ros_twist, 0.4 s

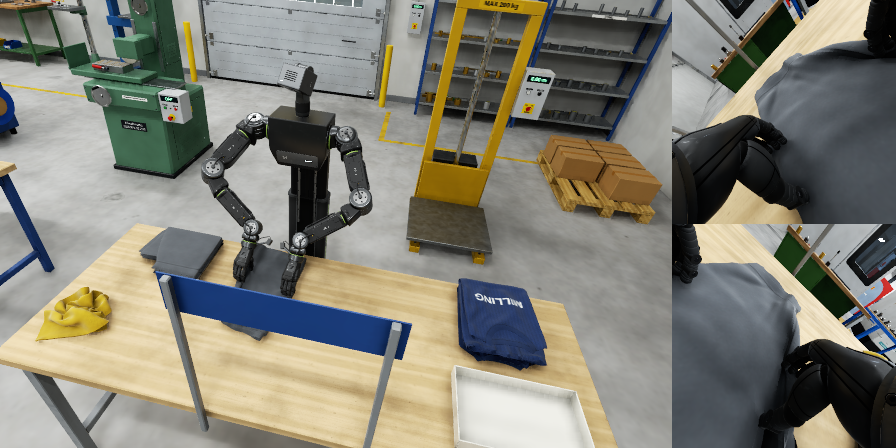R 553 -83 23, 0 0 -100, 99 -11 0, 62, tips 12 2 105, 18 76 105, 3 77 105, -11 77 102, -24 78 91. L 571 105 22, 0 1 -100, -99 11 0, 62, tips 13 -2 104, 18 -76 105, 4 -76 105, -11 -77 103, -23 -78 91. Base. Camera 1628 465 1155, -80 -14 -58, -22 97 7

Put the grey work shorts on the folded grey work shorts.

right_twist: {linear: {x: 0.000, y: 0.001, z: -0.015}, angular: {x: 0.00, y: 0.00, z: 0.00}}
right_gripper: {position: 0.063}
right_thumb: {thumb_x: 0.000, thumb_y: 0.000, thumb_z: 0.000}
right_index: {index_x: 0.000, index_y: 0.000, index_z: 0.000}
right_middle: {middle_x: 0.000, middle_y: 0.000, middle_z: 0.000}
right_ring: {ring_x: 0.000, ring_y: -0.006, ring_z: 0.000}
right_little: {little_x: 0.001, little_y: -0.005, little_z: 0.001}
left_twist: {linear: {x: -0.001, y: -0.001, z: -0.018}, angular: {x: 0.00, y: 0.00, z: 0.00}}
left_gripper: {position: 0.062}
left_thumb: {thumb_x: 0.000, thumb_y: 0.000, thumb_z: 0.000}
left_index: {index_x: 0.000, index_y: 0.000, index_z: 0.000}
left_middle: {middle_x: 0.000, middle_y: 0.000, middle_z: 0.000}
left_ring: {ring_x: 0.000, ring_y: 0.005, ring_z: 0.000}
left_little: {little_x: 0.000, little_y: 0.005, little_z: 0.001}
cmd_vel: {linear: {x: 0.000, y: 0.000}, angular: {z: 0.000}}
